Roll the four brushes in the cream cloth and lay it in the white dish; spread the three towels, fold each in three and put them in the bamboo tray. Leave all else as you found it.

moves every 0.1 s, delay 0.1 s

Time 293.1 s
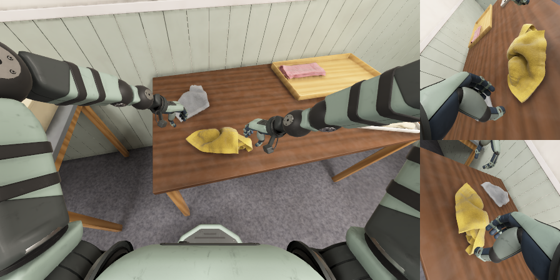C555 R538620334500600500443500582039t513514604i518565605m503566605r489565602e566513278 L466620356500600500429500429034t513485604i517437605m503437605r490436602e429525290 E500555

R500500498501500501500t500497500i500502500m500502500r500503500 L501501499t500498500i500501500m500502500r500502500
R500500497503501501500t500496500i500504500m500504500r500504500 L501502499t500497500m500501500r500503500
R500500496506502503500r500504500 L502505498500501500500t501486497i500507499m500504499r500503500
R499501495508503504500 L503507498t500498500i500502500m500502500
R498503493510503505500 L504510498500502500500t500494499i500503500m500503500
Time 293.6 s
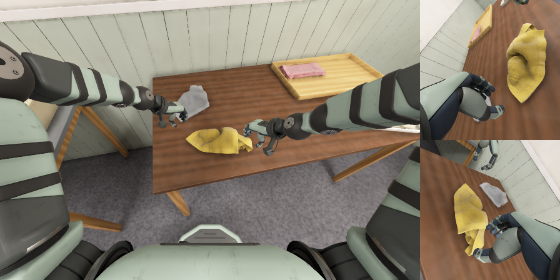C555 R538620333498600504444495583045t513511604i518568605m503569605r489569602e568514278 L466621356500600500429500430028t513480604i517440605m503439605r490439602e429526291 E500555

R498504493511504506500 L504511499t499505502i500499501m500500501
R498505493511504507500 L504512499500502500500t500504501
R497506494512504507500 L504512499
R497507494512504506500 L504512499500501500500
R496507494512504506500 L505512498500502500500
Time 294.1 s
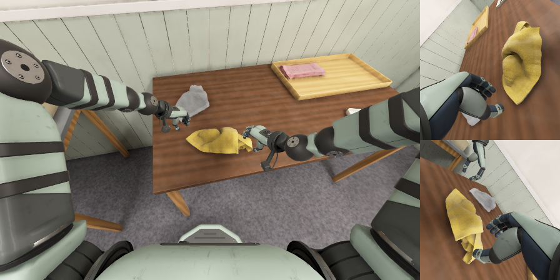C555 R536623331488596524451473583047t513510604i518569605m503569605r489570602e579520281 L468627356500600500427500432027t513481605i517441605m503440606r490440602e431530294 E500555

R495508494512504507500 L504512498
R495508495512503507500 L504512498500502500500
R495509495512503506500 L504512499
R495509496512504506500 L504512499500501500500
R496510496512504506500 L504512498500502500500
